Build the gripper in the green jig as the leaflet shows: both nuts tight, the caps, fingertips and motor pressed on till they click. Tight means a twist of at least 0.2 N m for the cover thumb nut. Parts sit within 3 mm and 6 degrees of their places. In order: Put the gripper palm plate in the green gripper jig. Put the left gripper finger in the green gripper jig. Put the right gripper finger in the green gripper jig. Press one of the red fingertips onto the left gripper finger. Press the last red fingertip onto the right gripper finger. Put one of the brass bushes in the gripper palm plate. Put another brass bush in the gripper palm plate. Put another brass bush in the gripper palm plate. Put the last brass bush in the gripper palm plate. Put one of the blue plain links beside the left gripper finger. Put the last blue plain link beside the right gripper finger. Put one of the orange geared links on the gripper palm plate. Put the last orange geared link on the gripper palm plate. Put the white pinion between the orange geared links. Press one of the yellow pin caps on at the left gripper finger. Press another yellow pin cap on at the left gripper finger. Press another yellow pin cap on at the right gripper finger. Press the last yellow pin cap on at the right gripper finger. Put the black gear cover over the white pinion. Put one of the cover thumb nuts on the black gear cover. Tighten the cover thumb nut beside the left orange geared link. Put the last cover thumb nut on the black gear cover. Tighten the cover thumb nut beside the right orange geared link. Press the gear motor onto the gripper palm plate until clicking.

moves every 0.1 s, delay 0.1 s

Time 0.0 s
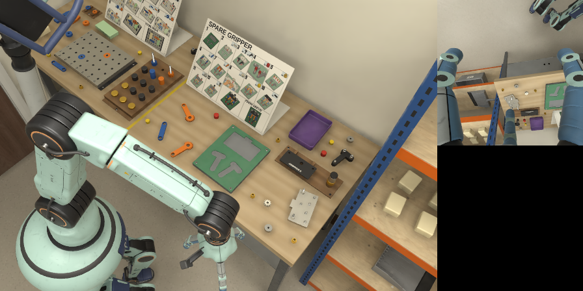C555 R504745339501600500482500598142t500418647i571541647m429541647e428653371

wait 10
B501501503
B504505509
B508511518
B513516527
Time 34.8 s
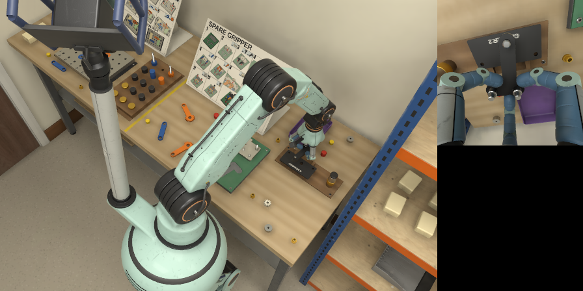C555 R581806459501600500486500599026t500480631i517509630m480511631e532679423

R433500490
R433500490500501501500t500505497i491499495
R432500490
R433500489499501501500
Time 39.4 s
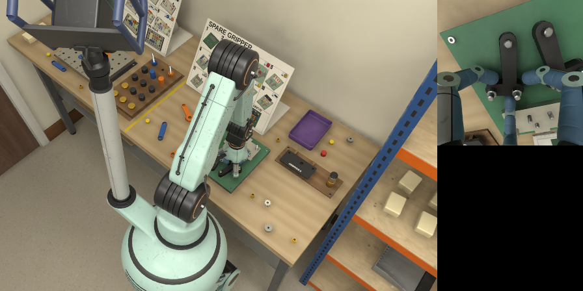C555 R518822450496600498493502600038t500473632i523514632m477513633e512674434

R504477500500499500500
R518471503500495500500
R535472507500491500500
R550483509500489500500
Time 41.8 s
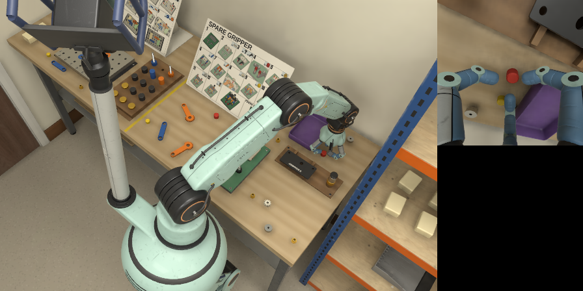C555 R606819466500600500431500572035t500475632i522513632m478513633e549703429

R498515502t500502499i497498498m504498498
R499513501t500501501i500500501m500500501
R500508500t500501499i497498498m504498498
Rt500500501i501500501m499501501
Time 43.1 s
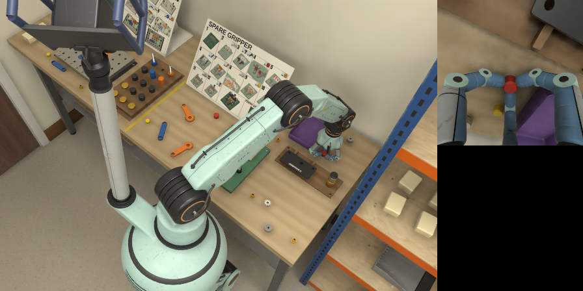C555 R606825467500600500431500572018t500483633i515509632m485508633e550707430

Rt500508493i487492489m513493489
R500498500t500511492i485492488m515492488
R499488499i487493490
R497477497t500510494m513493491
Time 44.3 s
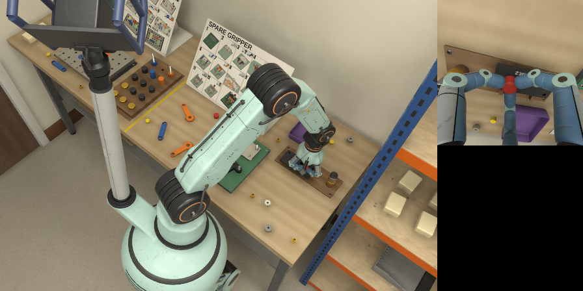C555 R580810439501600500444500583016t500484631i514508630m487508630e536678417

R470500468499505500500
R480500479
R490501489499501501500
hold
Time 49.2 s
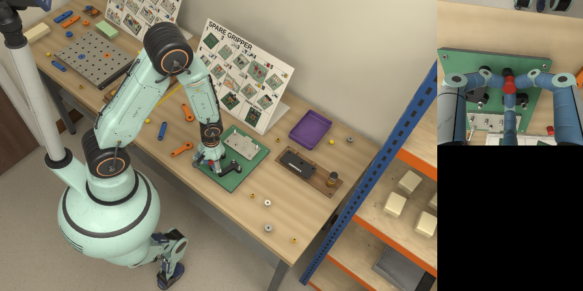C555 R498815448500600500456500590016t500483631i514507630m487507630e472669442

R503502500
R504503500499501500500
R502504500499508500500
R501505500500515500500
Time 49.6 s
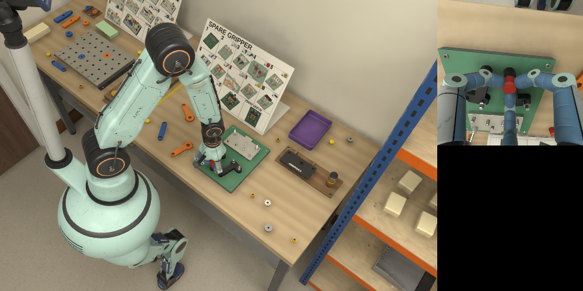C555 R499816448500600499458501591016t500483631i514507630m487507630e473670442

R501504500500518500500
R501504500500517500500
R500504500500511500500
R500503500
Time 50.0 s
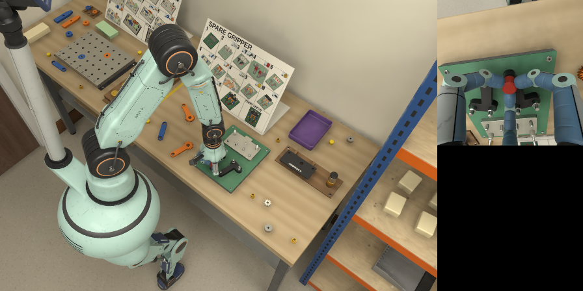C555 R499817448500600499482501598016t500483631i514507630m487507630e475671443

R500502500
hold
hold
R500503500i487490489m512493492
R500505500
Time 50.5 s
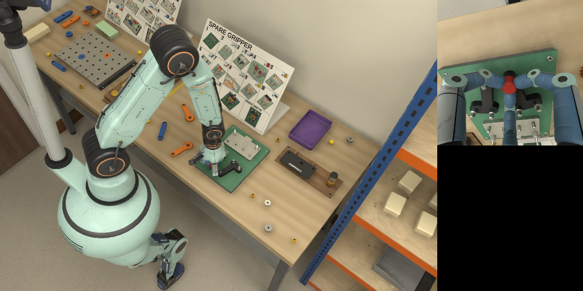C555 R499818448500600499483501599016t500483631i514507630m487507630e476672443

R500505500
R500506500
hold
hold
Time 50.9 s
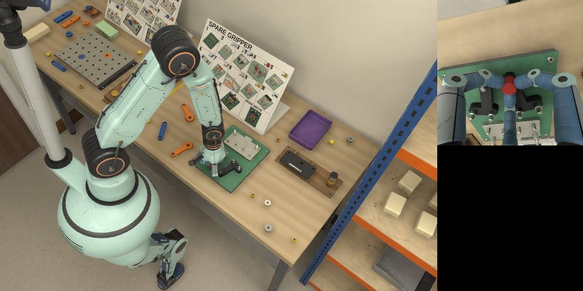C555 R499819448500600499483501599016t500483630i514507629m487507630e477673443

R500503500t500509495i488494492
R500501500t500504498i494497497m506497497
R500499500t500499500i500500501m500500501
R500497501t500497500i502501500m498501500
R500491501t500496500i503502500m497502500
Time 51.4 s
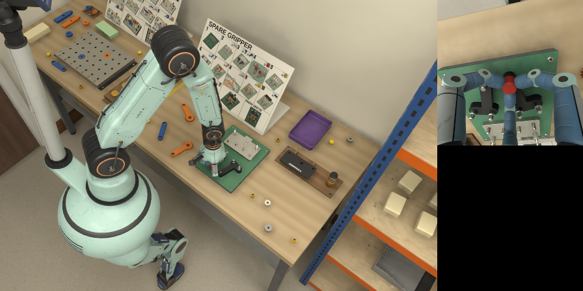C555 R499819448500600499483501599018t500482631i514508630m486508631e476672443

R501485505500501500500
R501482521500507500500m498501500
R502482539500515500500t500499501i502502501m497502501
R503489552500520500500t500498502i503502502m497502502
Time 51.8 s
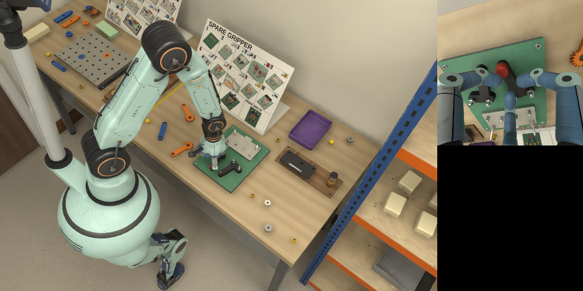C555 R500812454500600499491501600024t500479630i517509630m483509630e471669443

R503497559500523500500m497502502
R503501561500524500500
R504500562501524500500
R503500563501524500500
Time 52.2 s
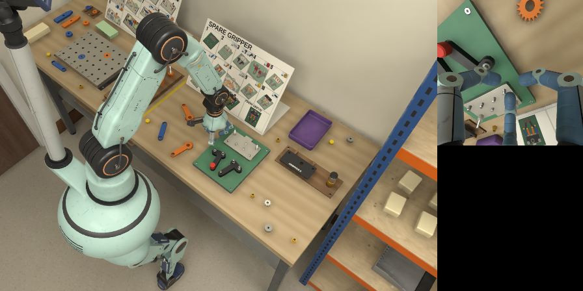C555 R501810480500600499524501597029t500477632i519511632m480511632e467671453

R503502562501524500500i501501501
R503507557501523499500
R503512549501521499500
R502518530501514500500
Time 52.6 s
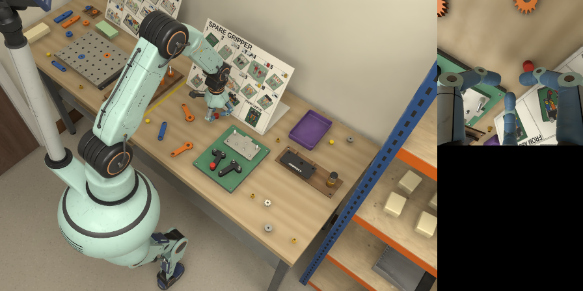C555 R502812506500600499556501583030t500477632i520512633m480511632e467678465

R501521512501507500500
R500515503501503500500
hold
hold
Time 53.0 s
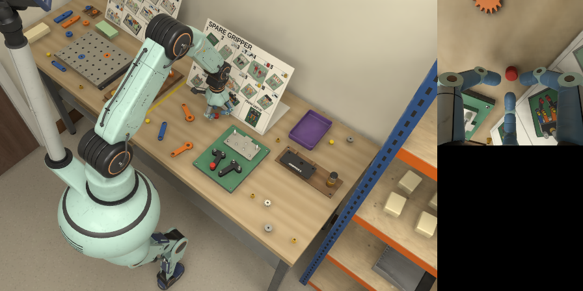C555 R502819511500600499564500577030t500477632i520512633m480511632e469686472

hold
R500506501
R499513502
R499515501501500500500
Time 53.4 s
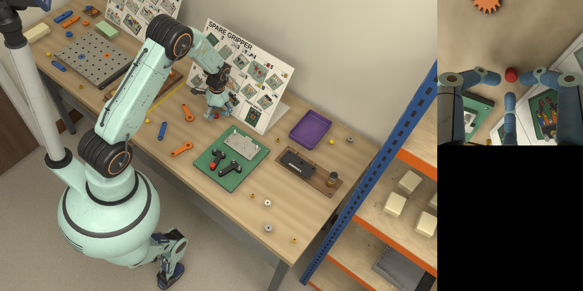C555 R502820512500600500564500577030t500477632i520512633m480511632e469686472

R499513500
R499508500
R500503500
hold
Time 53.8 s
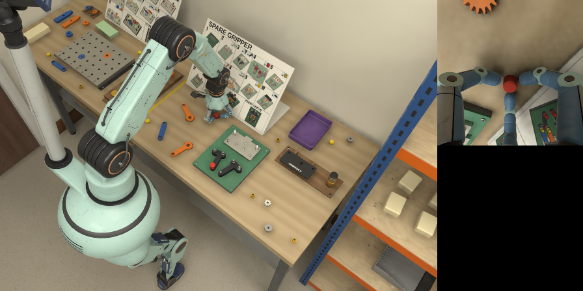C555 R502825512500600500564500577030t500477632i520512633m480511632e471690474

hold
Rt500506500i495497500m505497500
Rt500502499i498499499m501499499
Rt500505498i493496496m507496496
Rt500503500i496497500m504498500
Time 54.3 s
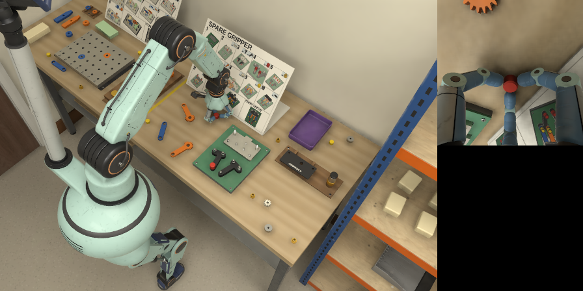C555 R502825512500600501564499577024t500480632i517510632m483510632e471690474

Rt500503501i497498501
Rt500498501i501500501m499501501
Rt500503497i494497495m506497496
Rt500508493i487493489m512493490
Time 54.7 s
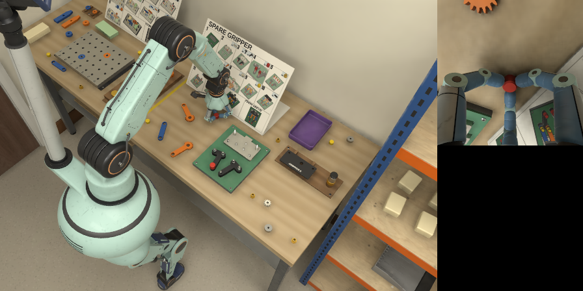C555 R502825512500600501564499577020t500481632i515509632m485509632e471690474

R500499500t500511492i485491488m515491488
R500487500t500510494i487492490m513492490
R500474496m513493491
R501466481500501500500
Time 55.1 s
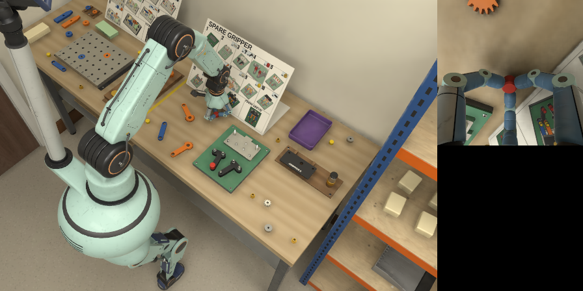C555 R502821512500600501564499577016t500483630i514508630m487507630e470688473

R502466463
R504477448500502500500
R504490438499502500500
R504498435499502501500
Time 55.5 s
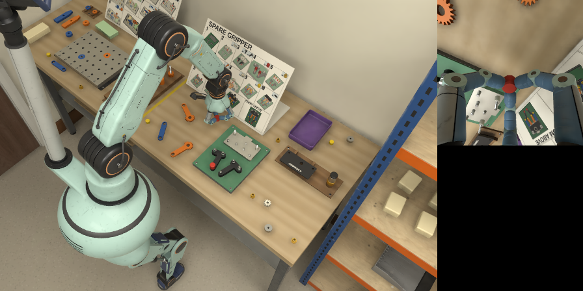C555 R503809494501600501566499575016t500483630i514508630m487508630e467675461

R504500434499502501500
R504500432499502500500
R504500433499502500500
R504501435499502500500
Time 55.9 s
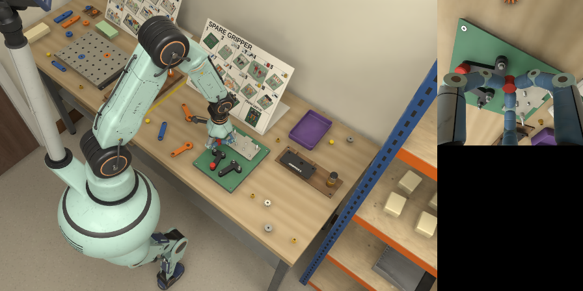C555 R505809465500600501568499573016t500483630i514508630m487508630e469669448

R504504442
R502510458499501500500
R501515475
R501512489
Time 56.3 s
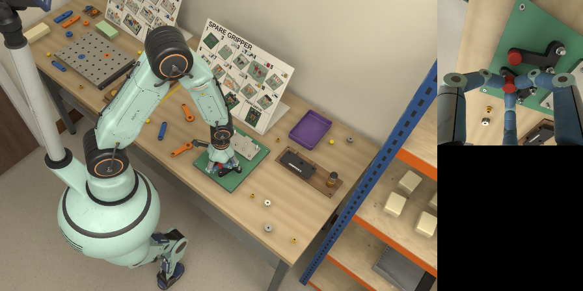C555 R506812443500600501569499572016t500483630i514508630m487508630e473668437

R500507497
hold
R500501500
hold
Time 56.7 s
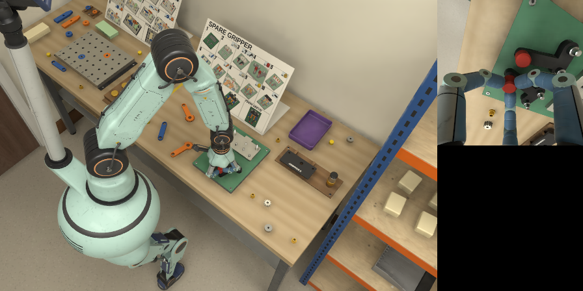C555 R506815441500600500569500572016t500483630i514508630m487508630e476670437

hold
R501500500
R502501500
R502503500500504500500
R501504500500512500500
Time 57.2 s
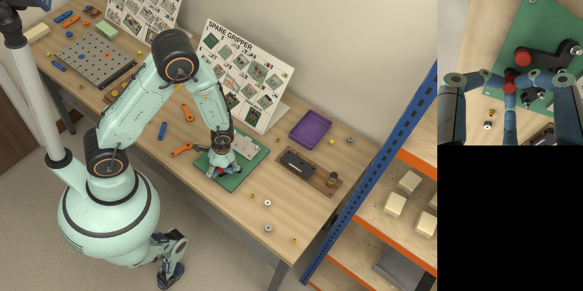C555 R507815441500600500570500572016t500483630i514508630m487508630e477671437

R500504500500517500500
R500504500500518500500
R500504500500514500500
R500504500500507500500
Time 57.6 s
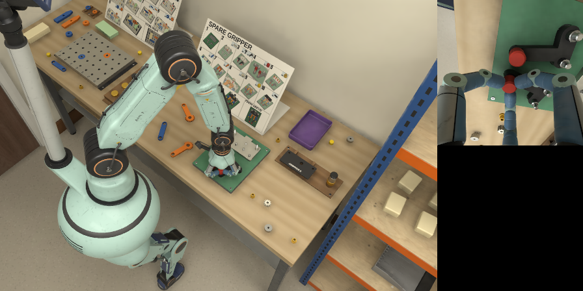C555 R507817441500600500585500553016t500483630i514508630m487508630e478672437

hold
R500501500
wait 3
R500502500
R500505500
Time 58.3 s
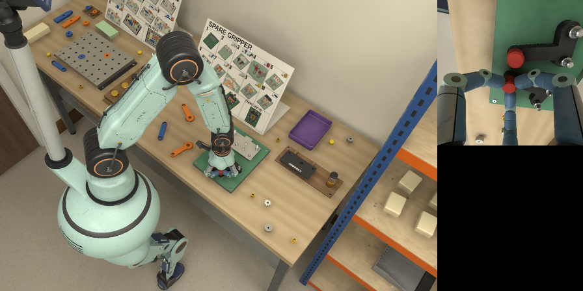C555 R507818441500600500587500550016t500483630i514508630m487508630e479673438

R500506500
R500506500
R500505500
hold
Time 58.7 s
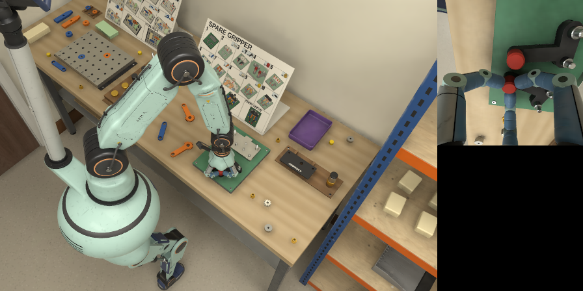C555 R507819441500600500586500550016t500483630i514508630m487508630e480673438

hold
R500503500t500505497i493496496m506496496
R500501500t500501500i499500500m501500500
R500500500t500498500i502501500m498501500
R500497500t500497500i503501500m498501500
R500489500i502501500m498501500
R499478501
R492463507500499500500t500499501i501501501m498501501
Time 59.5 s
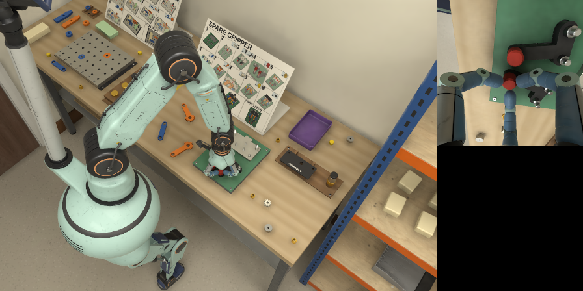C555 R507815441500600500587500550022t500480630i516509630m485509630e478672437

R483455515500498500500t500498502i502502502m497502502
R468465528500497500500m497502502
R456482538500497501500i502501501
R451493545500497501500m498501501
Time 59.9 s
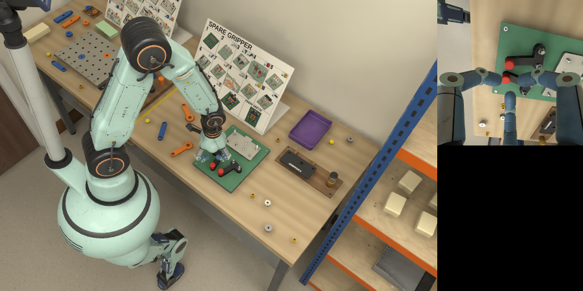C555 R497800450501600500585499553026t500478632i518510632m482511632e461661436

R451499545500496501500i501501501
R450501545500496501500
R449500546501497501500
R449500545501497501500
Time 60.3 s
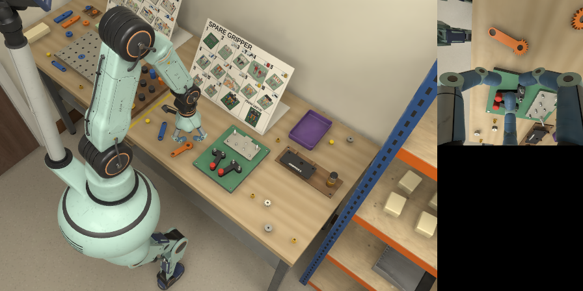C555 R475799470501600499582500557028t500478632i519511633m481511632e449658442

R449501545501497501500
R448501545501496501500
R447501545501496501500
R448501543501497501500
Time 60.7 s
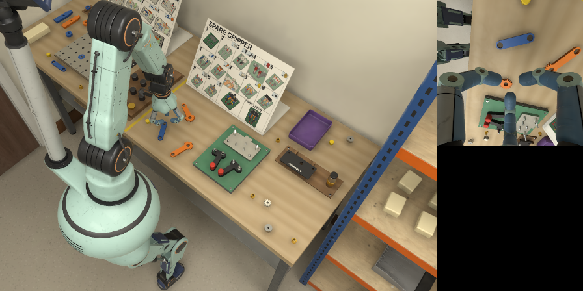C555 R453799490501600500579499561029t500478632i519511633m481511632e441658450

R446501542501497501500
R445501541501497501500
R443501540500496501500
R442501538500496502500
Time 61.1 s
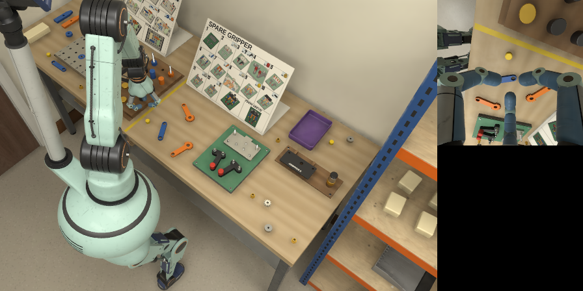C555 R429799507501600500576499565029t500478632i519511633m481511632e432661460

R441501536501497502500
R441501535501497501500
R440501535500497501500
R439502535500497501500
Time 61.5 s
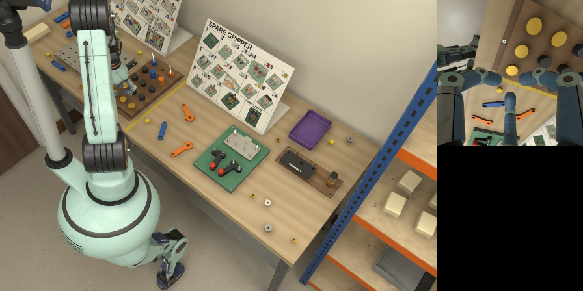C555 R404798523501600500573499569029t500478632i519511633m481511632e421667469

R441502535501496501500
R441501535501496501500
R440502534500497501500
R441506533500497501500
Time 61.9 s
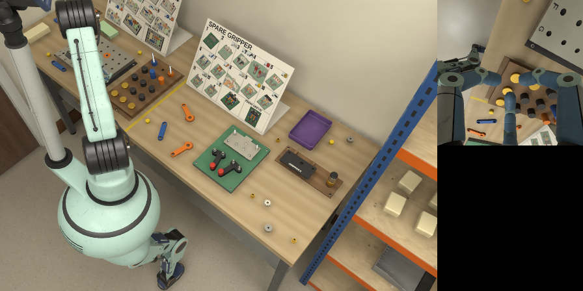C555 R378799538501600500569499572029t500478632i519511633m481511632e407676479

R445513532501497501500
R458531524501497501500
R474546515501497501500
R488545507501497501500
